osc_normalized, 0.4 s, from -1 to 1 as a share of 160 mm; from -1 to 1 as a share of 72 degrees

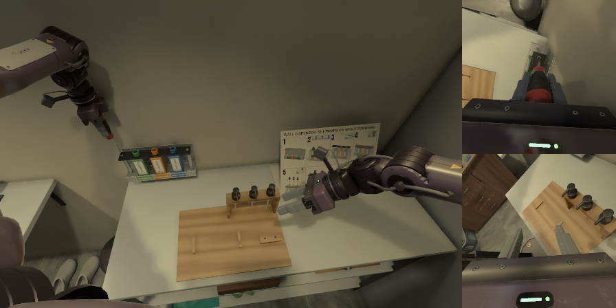R 447 -36 308, -16 73 -67, 91 -16 -38, 56. L 541 589 341, 7 3 -100, 81 59 8, 29. Base. Head 16 47. Camera 132 23 810, 65 19 -73, 28 -96 0

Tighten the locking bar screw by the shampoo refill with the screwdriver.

[0.000, 0.000, 0.000, 0.000, 0.000, 0.000, -0.01, 0.002, 0.005, 0.030, -0.011, -0.005, 0.138, 1.00, 0.000, 0.000, 0.000, 0.000, 0.000]
